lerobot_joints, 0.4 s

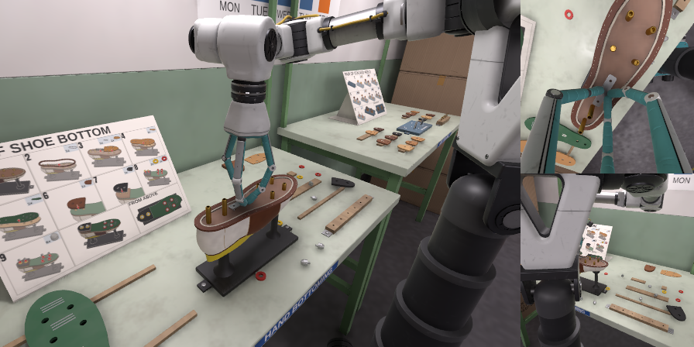R joints 75 33 -85 108 -104 91 110, 417 -36 181, 0 0 -100, -81 59 0, 6, tips 0 -13 198, 3 5 198, -7 5 197. Torso joints 457. Base. Camera 336 431 482, 10 -89 -45, -99 -14 5
{"j1.pos": 74.5, "j2.pos": 33.1, "j3.pos": -84.8, "j4.pos": 107.9, "j5.pos": -104.0, "j6.pos": 90.7, "j7.pos": 110.5, "grip.pos": 3, "thumb_x.pos": 0.0, "thumb_y.pos": -13.1, "thumb_z.pos": 198.4, "index_x.pos": 3.4, "index_y.pos": 5.2, "index_z.pos": 197.7, "middle_x.pos": -7.3, "middle_y.pos": 5.3, "middle_z.pos": 197.3, "t1.pos": 456.7, "forward.pos": 0.0, "left.pos": 0.0, "turn_left.pos": 0.0}

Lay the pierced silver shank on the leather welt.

{"j1.pos": 74.3, "j2.pos": 33.1, "j3.pos": -84.9, "j4.pos": 108.1, "j5.pos": -104.2, "j6.pos": 90.5, "j7.pos": 110.6, "grip.pos": 0, "thumb_x.pos": 0.0, "thumb_y.pos": -8.6, "thumb_z.pos": 196.5, "index_x.pos": -0.4, "index_y.pos": 0.3, "index_z.pos": 195.7, "middle_x.pos": -4.8, "middle_y.pos": 3.1, "middle_z.pos": 196.2, "t1.pos": 456.7, "forward.pos": 0.0, "left.pos": 0.2, "turn_left.pos": 0.0}
